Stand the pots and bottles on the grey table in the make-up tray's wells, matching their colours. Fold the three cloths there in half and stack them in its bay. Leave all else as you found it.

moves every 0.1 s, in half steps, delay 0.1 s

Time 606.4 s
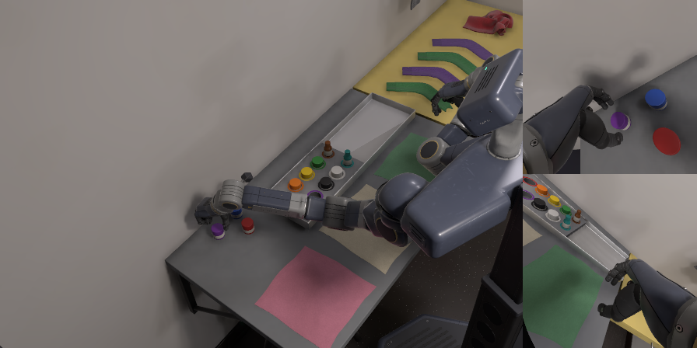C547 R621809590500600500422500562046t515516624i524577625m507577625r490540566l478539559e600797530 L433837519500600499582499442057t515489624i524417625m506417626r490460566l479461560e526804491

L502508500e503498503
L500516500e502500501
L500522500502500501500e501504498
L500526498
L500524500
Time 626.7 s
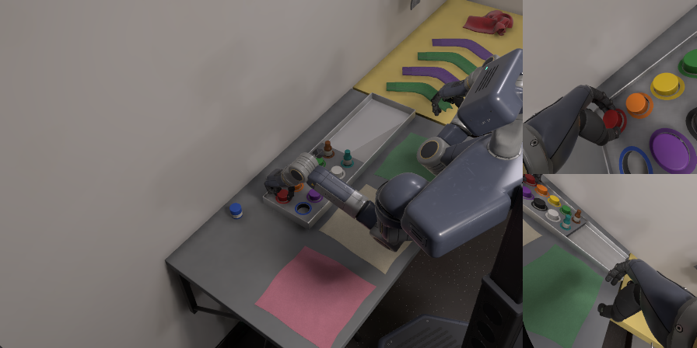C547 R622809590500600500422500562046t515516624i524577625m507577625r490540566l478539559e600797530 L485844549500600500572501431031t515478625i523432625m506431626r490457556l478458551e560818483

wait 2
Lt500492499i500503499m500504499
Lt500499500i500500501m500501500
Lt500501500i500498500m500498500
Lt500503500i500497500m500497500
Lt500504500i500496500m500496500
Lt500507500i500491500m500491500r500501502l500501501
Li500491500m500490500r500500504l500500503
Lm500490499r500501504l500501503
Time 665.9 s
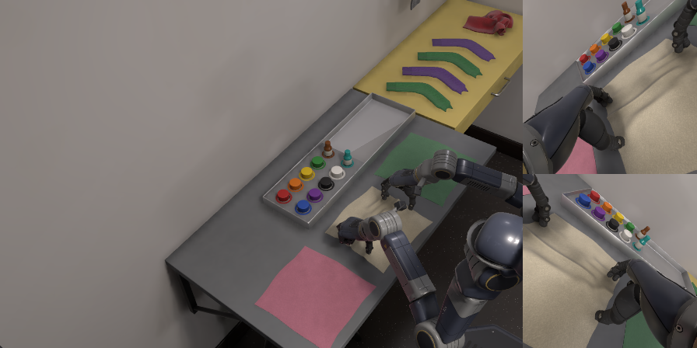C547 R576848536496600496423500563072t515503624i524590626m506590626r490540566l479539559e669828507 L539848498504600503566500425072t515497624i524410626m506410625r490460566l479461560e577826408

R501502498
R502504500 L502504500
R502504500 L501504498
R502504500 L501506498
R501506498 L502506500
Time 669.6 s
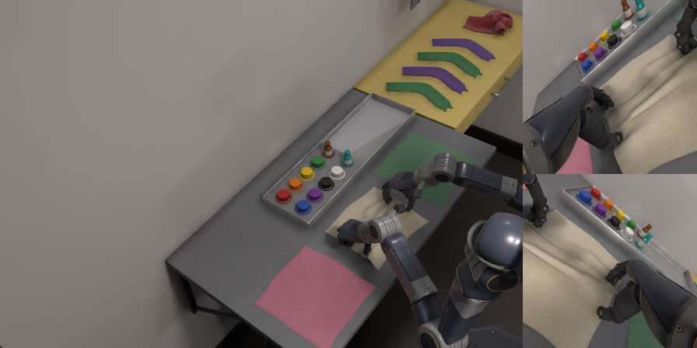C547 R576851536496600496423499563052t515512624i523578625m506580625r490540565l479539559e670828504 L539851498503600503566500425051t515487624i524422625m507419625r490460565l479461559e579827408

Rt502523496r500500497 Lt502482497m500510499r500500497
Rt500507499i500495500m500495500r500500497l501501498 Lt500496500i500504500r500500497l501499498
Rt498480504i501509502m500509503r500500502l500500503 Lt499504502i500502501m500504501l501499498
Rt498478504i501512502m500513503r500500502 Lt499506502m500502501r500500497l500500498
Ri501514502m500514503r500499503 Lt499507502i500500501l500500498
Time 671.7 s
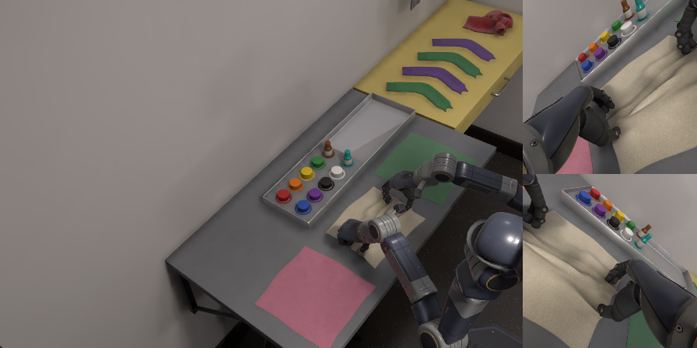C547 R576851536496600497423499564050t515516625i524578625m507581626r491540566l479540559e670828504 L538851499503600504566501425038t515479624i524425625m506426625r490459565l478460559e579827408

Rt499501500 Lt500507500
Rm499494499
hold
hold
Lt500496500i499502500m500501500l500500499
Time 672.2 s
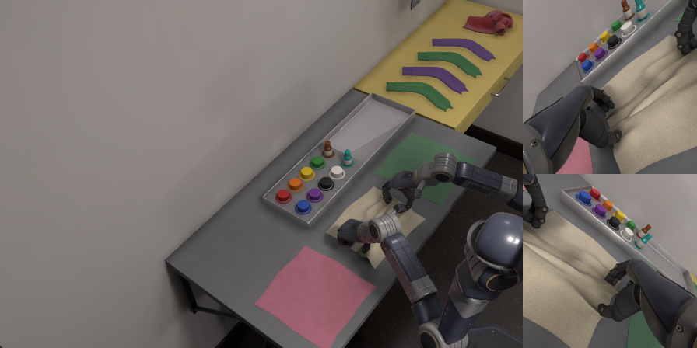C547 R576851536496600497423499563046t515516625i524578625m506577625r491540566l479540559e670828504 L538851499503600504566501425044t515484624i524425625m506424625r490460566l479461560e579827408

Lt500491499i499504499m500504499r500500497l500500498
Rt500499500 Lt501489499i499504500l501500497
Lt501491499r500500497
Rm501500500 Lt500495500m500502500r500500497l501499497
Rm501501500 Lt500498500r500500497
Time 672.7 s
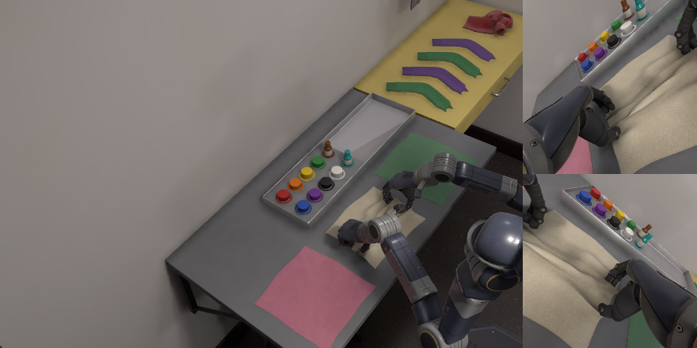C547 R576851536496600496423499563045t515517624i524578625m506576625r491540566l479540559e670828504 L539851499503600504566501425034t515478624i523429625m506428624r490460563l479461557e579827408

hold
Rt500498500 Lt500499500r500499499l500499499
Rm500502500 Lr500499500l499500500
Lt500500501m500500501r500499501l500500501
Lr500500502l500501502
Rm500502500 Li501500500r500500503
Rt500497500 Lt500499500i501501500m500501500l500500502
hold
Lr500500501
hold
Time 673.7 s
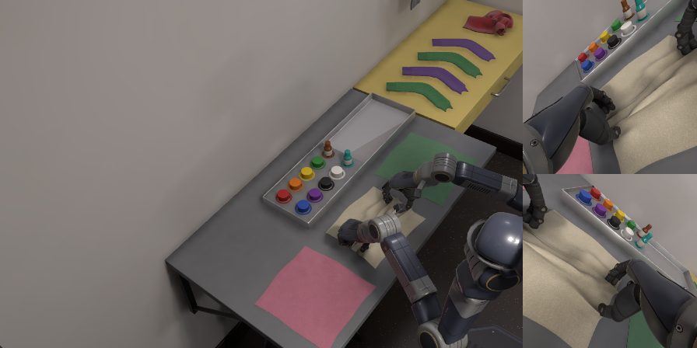C547 R576851536496600496423499563047t515516624i524578625m507578625r491540566l479540559e670828504 L538851499503600504566501425033t515478625i524430625m506429625r490459564l478460558e578827408

Rm499501501 Ll501500501
hold
Lr500500501
Rt501498500
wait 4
Rt500500501
hold
Rt500501501m501501501
hold
hold
Rt500501499
hold
hold
Rm500501500
hold
hold
hold
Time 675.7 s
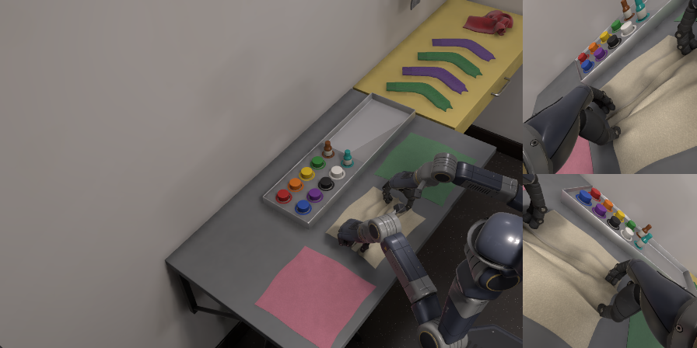C547 R576851536496600497423499563048t515516624i524578625m506578625r491540566l479540559e670828504 L538851499503600504566501425033t515478624i524429625m506429625r490459565l479460559e578827408

hold
Rt499500500
hold
Rm499500500 Lt500500499i500499500
Lt500501500i500498500m500499500r500501501l500501501
Lm500498500
Lt500501500i500498500
Lm500498500
Lt500502500m500498500
hold
Rt500501501m501500500 Lm500498501
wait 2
Lt499502501m500498501
hold
Lt499503501
hold
Rt500500499
hold
Rt500499499
hold
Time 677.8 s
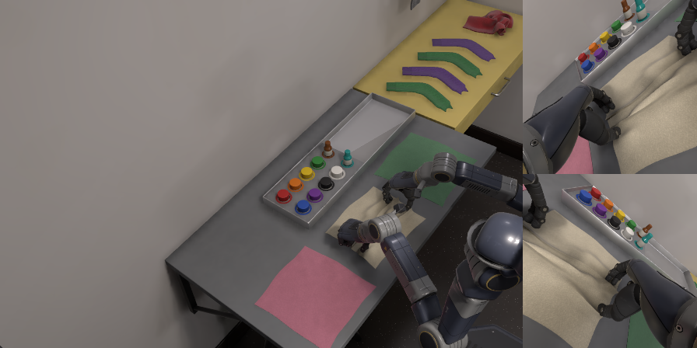C547 R576851536496600496423500563047t515516625i524578625m507578625r491540566l479540559e670828504 L538851499503600504566501425036t515478625i524427625m506427625r490460566l479461559e578827408

Rm499500500 Lt500504500
hold
hold
Rm500500501
hold
hold
hold
hold
Rm500501500
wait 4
Rt500501501
hold
hold
hold
Lt499503500
Rm499501501
hold
hold
Lt500502500m500498500
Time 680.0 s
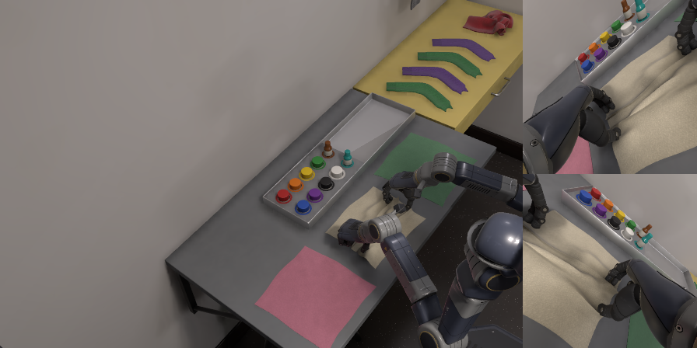C547 R576851536496600496423499563047t515516625i524578625m506578626r491540566l479540559e670828504 L538851499503600504566501425038t515480624i524427625m506427625r490460566l479461559e579827408

Rt500500499
Rm500501500
Lt500499500m500500501
Lt501494500i499502500m500503500r500499499l500499499
Lt501491499i499504500m500504499r500500497l501500497
Lt501492499
Lt500495499r500500497l501500497
Lt500497500r500500497l500500497
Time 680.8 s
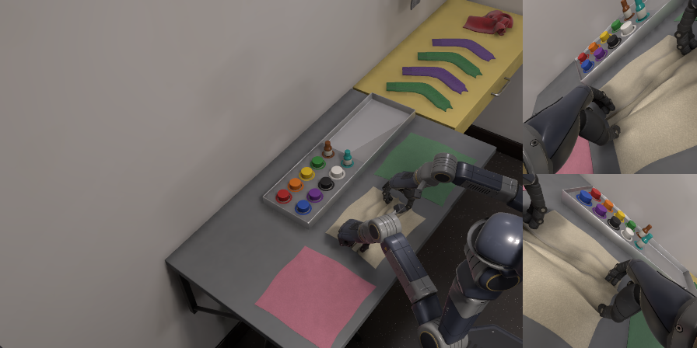C547 R576851536496600497423499563047t515516624i524578625m506578625r491540566l479540559e670828504 L539851499503600504566501425029t515475624i523431625m506430624r491460563l479461557e579827408

Lt500499500m500501501l500499498
Rt500500501 Lt500498500i500501500r499499498
Ll500499500
Lt500499500m500501500r499499500
Rm501501500 Lr500500501l500500501
Lr500500502l500500502
Lr500500502
Lr500500502
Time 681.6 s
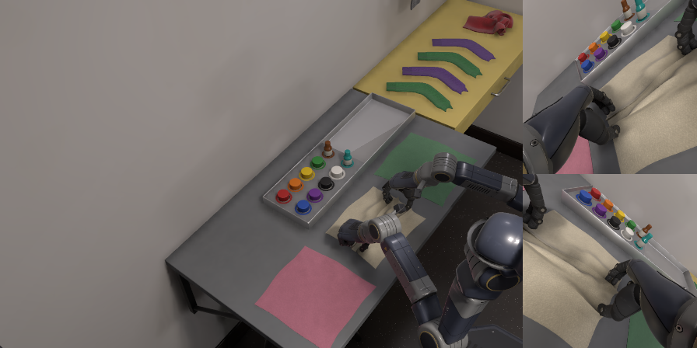C547 R576851536496600496423499564047t515516625i524578625m507578625r491540566l479540559e670828504 L538851499503600504566501425028t515475624i523432625m506431625r490459562l478460556e579827408

Lt499500500l501501501
Lr500500501l501501501
Li501499500r500500501l500501501
Rm499500501 Lr500500501l500500501
Rt500499499 Lr500500501
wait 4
Rm500501500
Rt500501501
hold
Lr500500501
hold
hold
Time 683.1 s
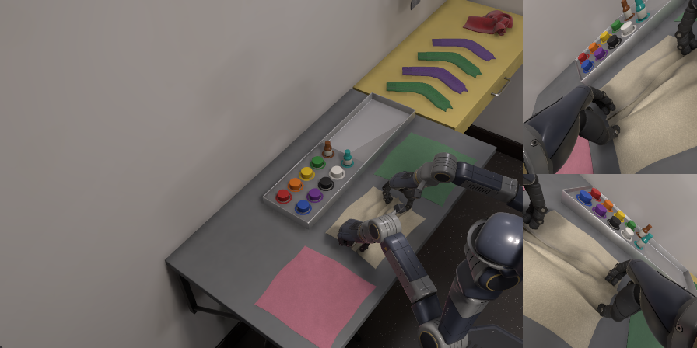C547 R576851536496600496423499563047t515516625i524578625m506578625r491540566l479540559e670828504 L538851499503600504566501425029t515475624i524431625m506431625r490460565l479461558e579827408

hold
hold
Rt500500499
hold
hold
Ll500500501
hold
hold
hold
hold
Rt500500501
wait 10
Rm499500500
hold
Rt500500499
hold
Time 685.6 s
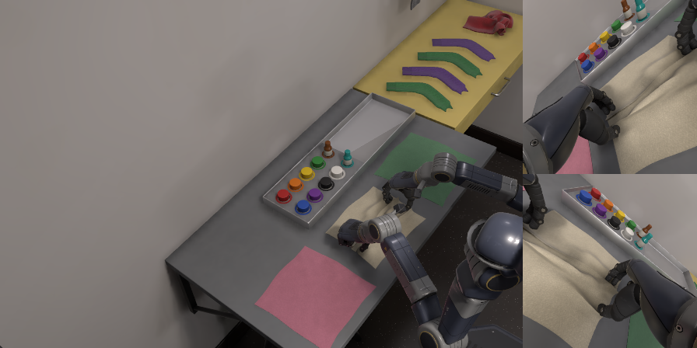C547 R576851536496600496423499563047t515516624i524578625m506578625r491540566l479540559e670828504 L538851499503600504566501425029t515475624i524431625m506431625r490459565l478461559e579827408

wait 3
Rm500501501 Lt500498500i499501500m500501500
Lt500493499i499504500m500503500r500500498l501500498
Rt499500501m501501501 Lt501488498i499506499m500506499r500500497
Rt500500501 Lt501487497i500506499m500506498l501499497
Lt501493498r500500497
Rm500501500 Lt500499500m500502500r500500497l501500498
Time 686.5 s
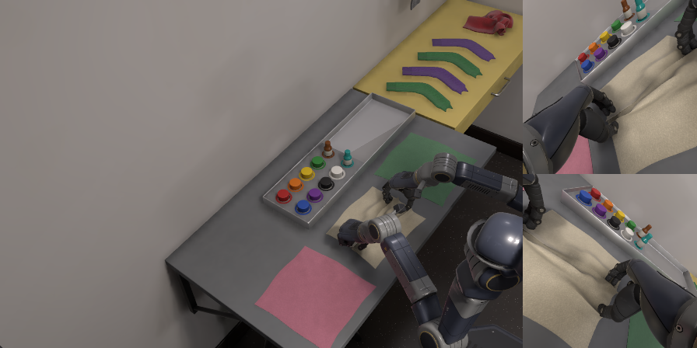C547 R576851536496600497423499563048t515515624i524578625m506578625r491540566l479540559e670828504 L538851499503600504566501425015t516466623i523436624m506435624r490460563l479460557e579827408

Lt499503501i500500501l500500498
Lt499504501m500500501r500499497l500500498
Lr500499499
Lt500503501r500499500l500500501
Lr500500502
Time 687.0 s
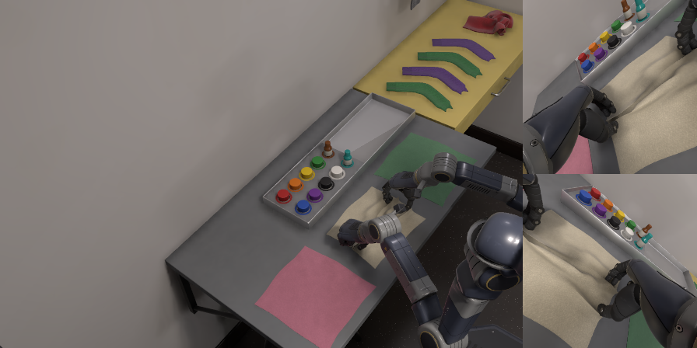C547 R576851536496600496423499564047t515516625i524578625m506578625r491540566l479540559e670828504 L538851499503600504566501425015t515468623i523437625m506436624r490459559l479460554e579827408

Rt499500499 Lt500502501r500500503l500500502
Ll500500502
Lr500501502
Lm500500501r500501502l501501502
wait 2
Rt500500501 Ll500500501
Lr500500501
hold
Rm500501501
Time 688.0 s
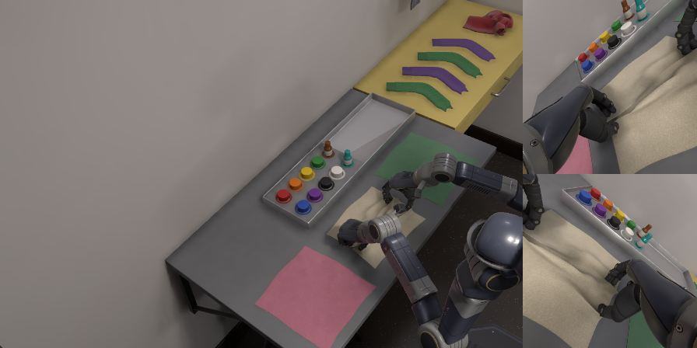C547 R576851536496600497423499564047t515516624i524578625m506578625r491540566l479540559e670828504 L538851499503600504566501425017t515469624i523437625m506437625r490460564l479461558e579827407

hold
hold
hold
hold
hold
hold
hold
Rm500501500
hold
hold
Rt500500499
hold
hold
hold
hold
Rt500500501
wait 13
Rt500499499
Lt500502500i500499500m500499500
Li500498500m500498500r500500501l500500501
Lt500503500
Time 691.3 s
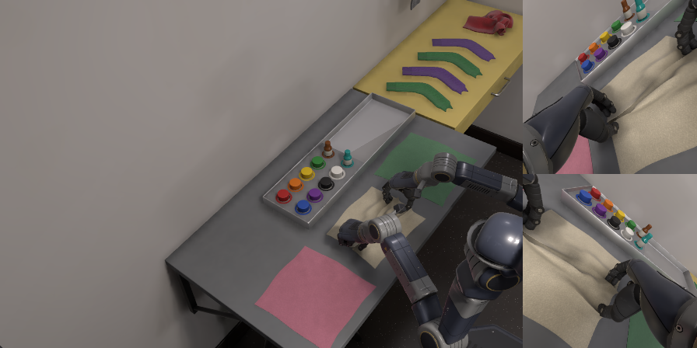C547 R576851536496600496423499563048t515515624i524578625m506578625r491540566l479540559e670828504 L538851499503600504566501425017t515469624i523437625m506437625r490460565l479461559e579827407

Rt500500501 Lt500503501m500498501
Li501498500m500498501
Lm500497501
Lt500503501i500499500
Lt500504501
Li500501500
Lt499505501
Rm500501501 Lm500498501
hold
hold
Lt500505501m500498501
hold
Lt500506501
Rt500500499
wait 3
Rt500500501m500502500 Lt499505501
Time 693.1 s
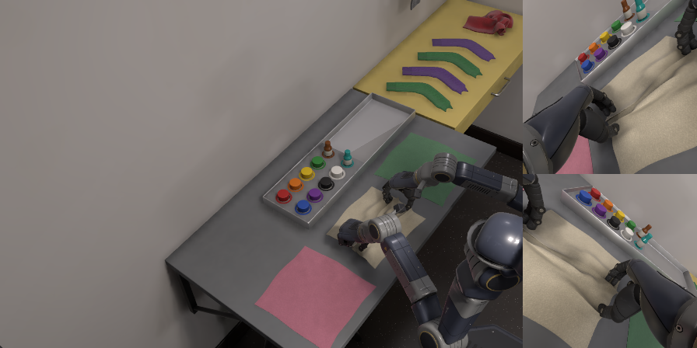C547 R576851536496600497423499563047t515516624i524578625m506578625r491540566l479540559e670828504 L538851499503600504566501425022t515472624i524435625m506435625r490460566l479461559e579827408

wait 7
Lt500505501
hold
hold
Rt500499499m500501500 Lm501498501
hold
hold
hold
hold
Rt500499501
Lt499504500m499498500
Rm500501501
hold
hold
hold
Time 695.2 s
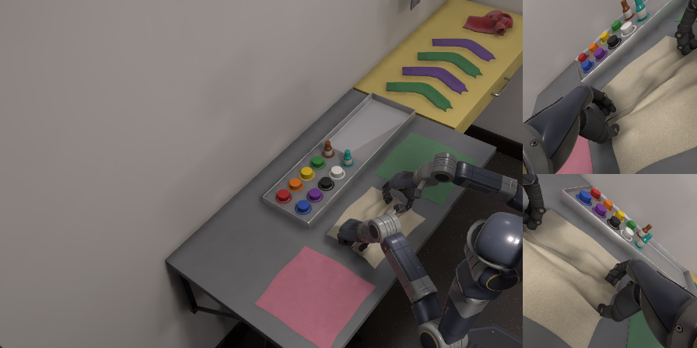C547 R576851536496600497423499563047t515516624i524578625m506578625r491540566l479540559e670828504 L538851499503600504566501425022t515472624i524435625m506434625r490460566l479461559e579827408

Lt500497500i499501500m500501500
Lt501492498i499504499m500503499r500500497l500500498
Lm500504499l501500497
hold
Lt500499500i500501500m500501500r500500497l501499497
hold
Lt500502501i500499501r499500497
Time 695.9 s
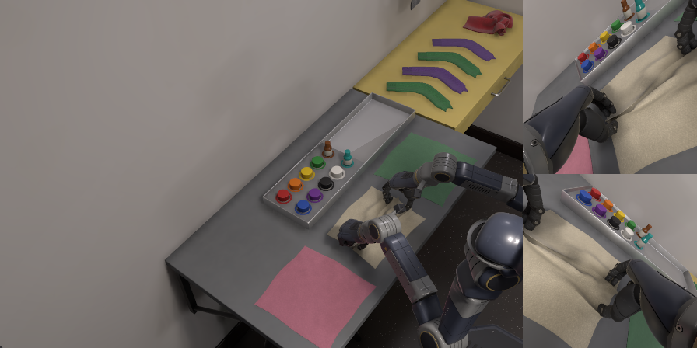C547 R576851536496600497423499563047t515516625i524578625m506578625r491540566l479540559e670828504 L538851499503600504566501425014t516466623i523438625m506437624r491460562l479460556e579827408

Lr499499499l500500499
hold
Lr500499501l500500501
Lt500502501m500500501r500500502l500500502
Lr500500503
Ll500501502
Li501500500r500500502
Lt500497499i500503499m500502499
Lt501486495i499508497m500507497r500500499l501500500
Lt502474490i498513496m500513495r500500497l501499498
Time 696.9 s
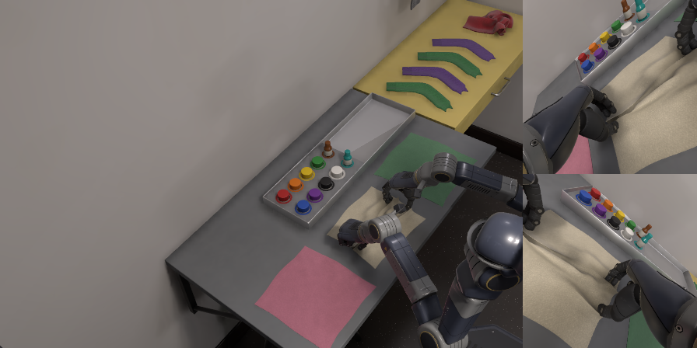C547 R576851536496600497423499563047t515516625i524578625m506578625r491540566l479540559e670828504 L538851499503600504566501425013t516467624i524439625m506438625r490459564l478461557e579827408

Lt503470486i498515494m499514493
Lt503478489m499510495r500500497l501499498
Lt503477489i498512495m499511495r500500497l500500498
Li498513495l500500498
Rt499500500 Lt502478489i497514495r500499497l500500498
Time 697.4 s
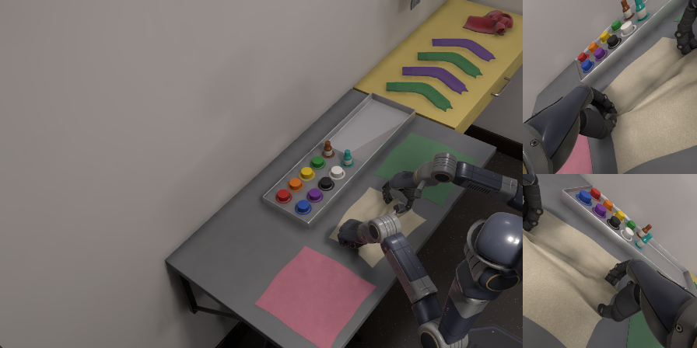C547 R576851536496600497423499563047t515516625i524578625m506578625r491540566l479540559e670828504 L538851499503600504566501425000t517456621i523443624m505446622r490459560l479460554e579827407

Lt502477488i497515495m500510496l500499498
Lr500499498l500499498
Lt502476488i497516494r500499498
Lt502475487i497516493m499510495l500499499
Li497517493r499499499
Lt502474487i498517493m499511495
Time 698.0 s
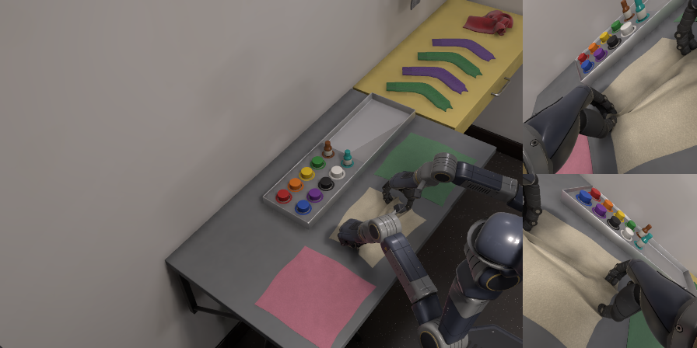C547 R576851536496600497423499564047t515516624i524578625m506578625r491540566l479540559e670828504 L539851499503600504566501425000t517456622i522443625m506448622r490458556l478459551e579827408

hold
Rt500499499 Lr500499500
Lt502474486i497518493
Lm502507496
hold
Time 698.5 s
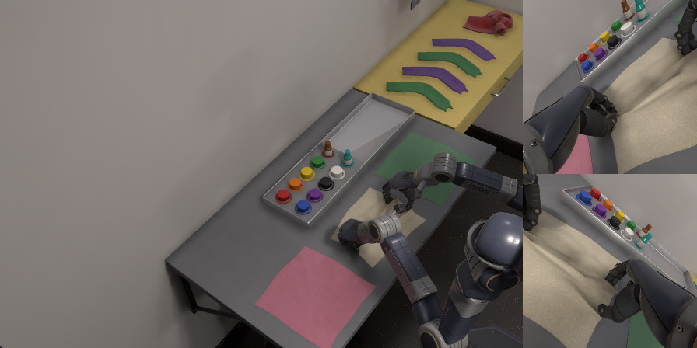C547 R576851536496600497423499563048t515515624i524578625m506578625r491540566l479540559e670828504 L539851499503600504566501425000t517456622i523443625m503452621r490457556l478458551e579827407

Rt500500501 Li498519492
Lt503473485m501508495
Rt500501501m499501500
Lm500509495
Lt500472485i492518493
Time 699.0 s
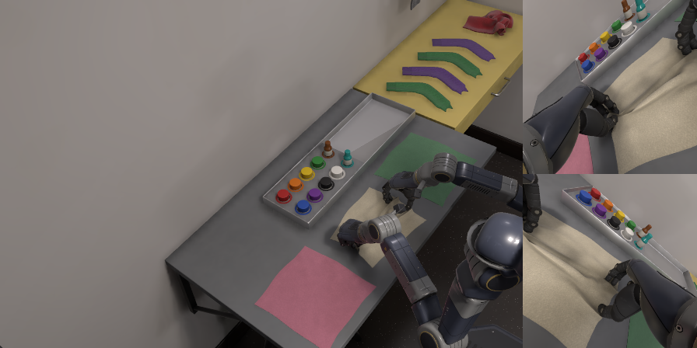C547 R576851536496600497423499563048t515516624i524578625m506578625r491540566l479540559e670828504 L538851499503600504566501425000t520456622i528444625m506452622r490457556l478458551e579827407

Rt501500500m500501500
hold
Li495520491
Li496521491
Lm498509495
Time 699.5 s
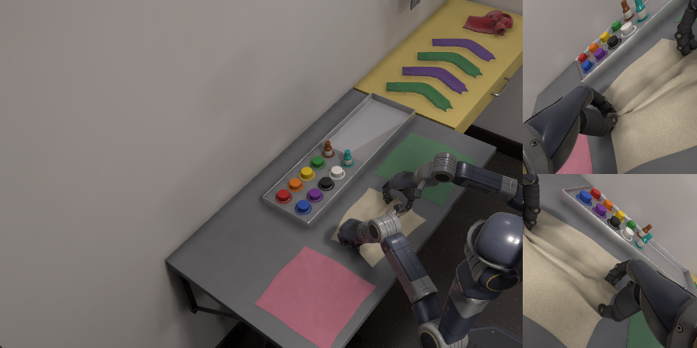C547 R576851536496600496423499563048t515516624i524578625m506579625r491540566l479540559e670828504 L539851499503600504566501425000t519456622i519442626m507453621r490457556l478458551e579827408

Lt500472485
hold
Lt498472485m499503499
Rm501500501 Lt498472485
hold
Li489520492
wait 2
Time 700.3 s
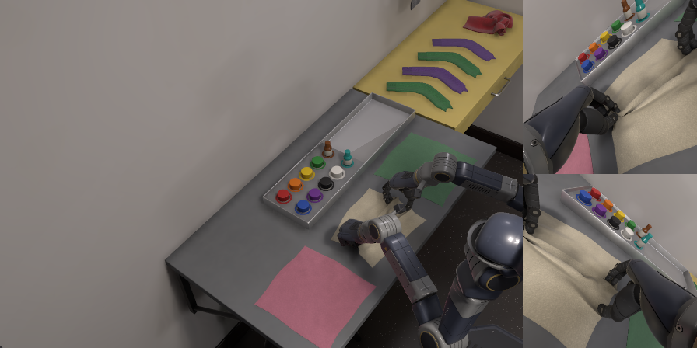C547 R576851536496600497423499564048t515516625i524578625m507578626r491540566l479540559e670828504 L538851499503600504566501425000t521453622i531444626m505460618r490457556l478458551e579827408

Lt499472485
hold
Lt499472484i489520491
Lt499471484i488522491m500503500
hold
Rm500500499 Li493525490m500502500
Lm500502499
Rm499500500
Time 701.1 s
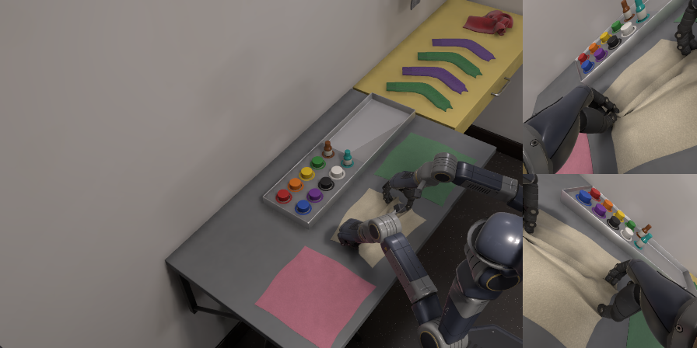C547 R576851536496600497423499564048t515516625i524578625m507578625r491540566l479540559e670828504 L538851499503600504566501425000t518452623i527443627m505462618r490457556l478458551e579827408

Rt500501499
hold
Li493525489
hold
Rt500499501
hold
Rm501500500
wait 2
R501500498
hold
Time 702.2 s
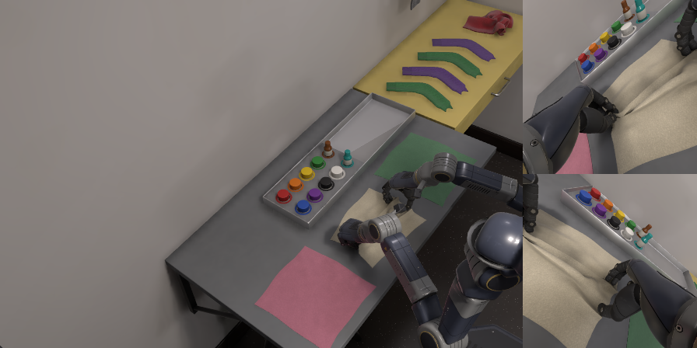C547 R576851536496600496423499564047t515517624i524578625m507578625r491540566l479540559e670828504 L539850499503600504566501425000t517452623i526443627m505462618r490457556l478458551e579827408

R500498498
hold
Rm499500500
R502500500
hold
hold
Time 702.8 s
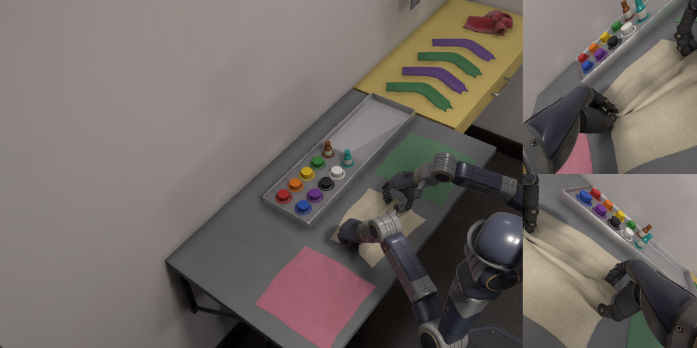C547 R576851536496600496423499563047t515516625i524578625m506578625r491540566l479540559e670828504 L539850499503600504566501425000t517452623i526443627m505462618r490457556l478458551e579827408

Rt500495500i500504500m500504500
R500502500m500505500
Rt500494500
hold
Rt499495500
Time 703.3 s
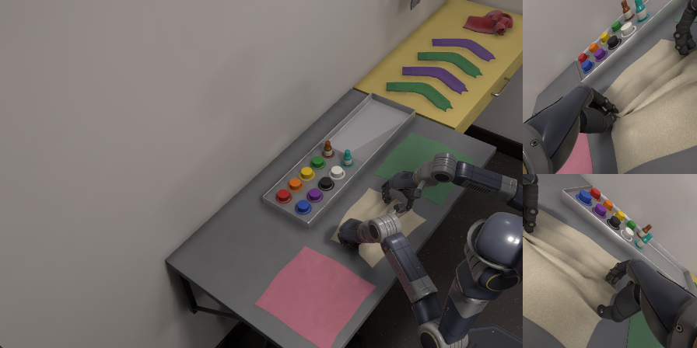C547 R576851536496600496423499563054t515513624i524582625m506582625r491540566l479540559e670828504 L539850499503600504566501425000t517452623i526443627m505462618r490457556l478458551e579827408

hold
Rm501502501
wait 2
Rt500503500i500496500m500497500
Rt500504500i500495500m500495500
Rt500505500i500495500
Rt500505500i500495500m500495500
Rt500505500i500495500m500495500
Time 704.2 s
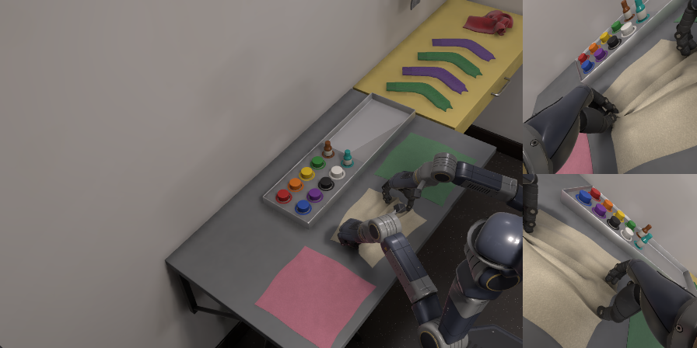C547 R576851536496600497423499564052t515512625i524577625m507580625r491540566l479540559e670828504 L539850499503600504566501425000t517452623i526443627m505462618r490457556l478458551e579827408

Ri500495500m500495500
Rt500505500i500495500m500495500
Rt500505500i500495500m500494500
Rt500505500i500495500
R501502498t500506500i500494500m500494500
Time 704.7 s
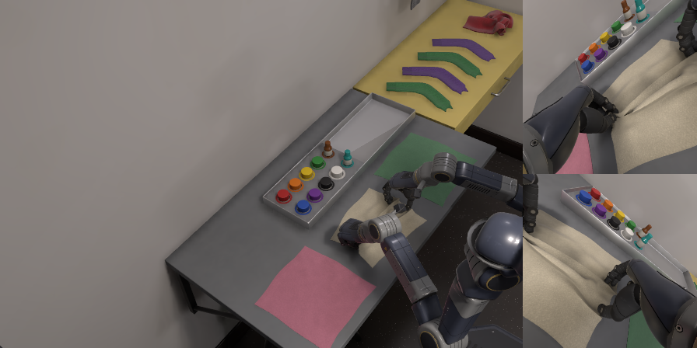C547 R576851536496600497423499563042t515516625i524570625m507575626r491540566l479540559e670828504 L539850499503600504566501425000t517452623i526443627m505462618r490457556l478458551e579827408

Rt500506500i500494500m499494500
Rt500506500i500494500m499494500
Rt500507500i500494500m500493500
Rt500507499i500494500m500493499
Rt500507499i499494500m500498499
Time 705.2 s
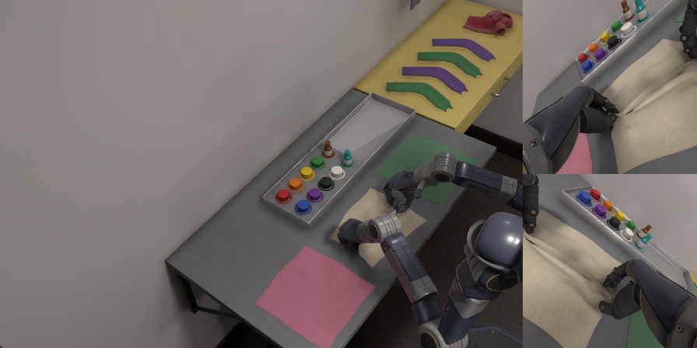C547 R576850536496600497423499563029t515522625i524561626m506570626r491540566l479540559e670828504 L539851499503600504566501425000t517452623i526443627m505462618r490457556l478458551e579827408

Rt500507500i499494500
Rt500505500i500494500
Rt500505500i500494500
Rt500507500i500493499
Ri500493498
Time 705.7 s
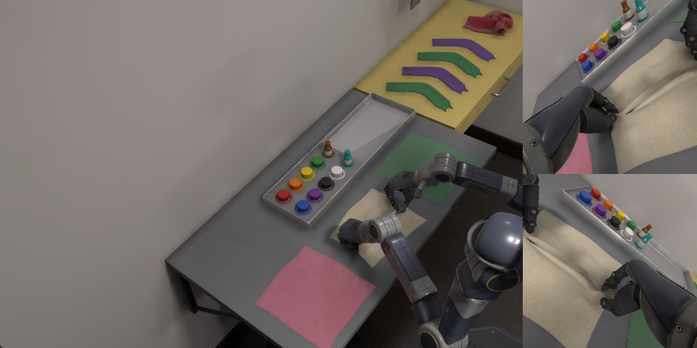C547 R576851536496600496423499563018t515528625i524553626m506568625r491540566l479540559e670828504 L539850499503600504566501425000t517452623i526443627m505462618r490457556l478458551e579827408

Rt500505499i499497499m500499500
Rt501515495i498494498m500493498r499501499l500500499
Rt503526491i496490496m499488496r500500497l500500497
Rt503530488i496487494m499486495
Rr500500497
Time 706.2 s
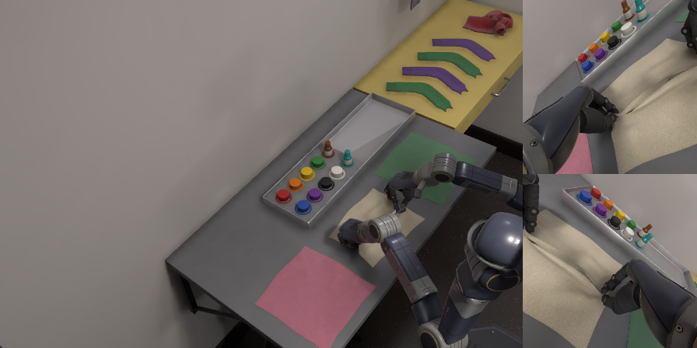C547 R576851536496600496423499563004t515536624i523547625m506563624r490540565l479540558e670828504 L539851499503600504566501425000t517452623i526443627m505462618r490457556l478458551e579827408

Ri496486493m500494498r500500497l501501498
Rt505523489m500495498r500500497l501501498
Rr500500497l500501498
Rt505522490m500494498r500500497l500500498
Rl500500498
